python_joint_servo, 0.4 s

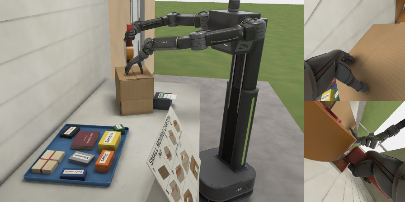R joints 75 78 -84 79 -7 48 -10, 597 -406 417, 97 22 -7, -22 95 -20, 0, tips 30 53 86, 16 27 65, 5 25 64, -7 22 63, -19 25 64. L joints 79 -16 -96 43 58 -52 49, 605 -192 245, 1 0 -100, -92 40 -1, 78, tips 13 6 104, 17 -84 105, 4 -85 105, -11 -85 102, -23 -84 88. Torso joints 830. Base. Camera 1218 1291 746, -41 -82 -40, -90 44 1
right.servo_j([1.309, 1.369, -1.461, 1.384, -0.124, 0.833, -0.169])
right.gripper.move(0.000)
right.move_thumb(0.030, 0.053, 0.086)
right.move_index(0.016, 0.027, 0.065)
right.move_middle(0.005, 0.025, 0.064)
right.move_ring(-0.007, 0.022, 0.063)
right.move_little(-0.019, 0.025, 0.064)
left.servo_j([1.384, -0.281, -1.683, 0.755, 1.010, -0.904, 0.847])
left.gripper.move(0.078)
left.move_thumb(0.013, 0.006, 0.104)
left.move_index(0.017, -0.084, 0.105)
left.move_middle(0.004, -0.085, 0.105)
left.move_ring(-0.011, -0.085, 0.102)
left.move_little(-0.023, -0.084, 0.088)
torso.move(0.830)
base.move(0.000, 0.000, 0.000)

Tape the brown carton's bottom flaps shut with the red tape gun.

right.servo_j([1.352, 1.379, -1.435, 1.401, -0.135, 0.834, -0.081])
right.move_thumb(0.028, 0.066, 0.077)
right.move_index(0.018, 0.037, 0.046)
right.move_middle(0.005, 0.039, 0.046)
right.move_ring(-0.008, 0.034, 0.039)
right.move_little(-0.019, 0.035, 0.037)
left.servo_j([1.376, -0.286, -1.684, 0.744, 1.012, -0.898, 0.844])
left.gripper.move(0.080)
left.move_thumb(0.017, 0.007, 0.105)
left.move_middle(0.004, -0.089, 0.105)
left.move_ring(-0.010, -0.085, 0.102)
left.move_little(-0.023, -0.085, 0.087)
